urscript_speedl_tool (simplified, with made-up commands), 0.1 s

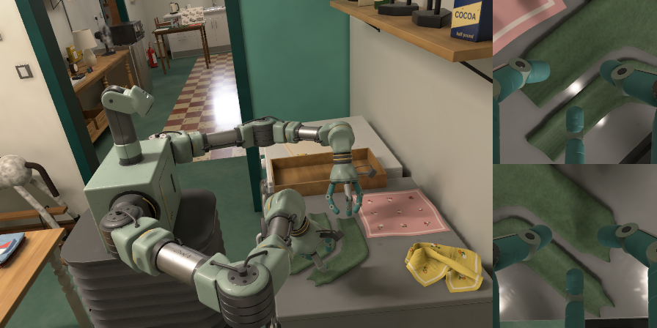R 110 725 802, 36 90 25, -74 43 -51, 46, tips 0 -31 147, 27 15 147, -27 15 147. L 230 727 1007, -2 90 -44, -4 -44 -90, 50, tips 0 33 147, 29 -16 147, -29 -17 147. Base. Camera 1652, -6 46 89, 99 13 0

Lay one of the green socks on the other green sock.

right: speedl(in_tool([-0.002, 0.023, 0.094, 0.00, 0.00, 0.00]), a=5)
right: rq_move(172)
right: set_thumb([0.000, 0.000, 0.000])
right: set_index([0.000, 0.000, 0.000])
right: set_middle([0.000, 0.000, 0.000])
left: speedl(in_tool([0.009, -0.040, 0.075, 0.00, 0.02, 0.06]), a=5)
left: rq_move(141)
left: set_thumb([0.000, 0.015, 0.000])
left: set_index([0.015, -0.010, 0.000])
left: set_middle([-0.015, -0.010, 0.000])
set_base([0.000, 0.000, 0.00])
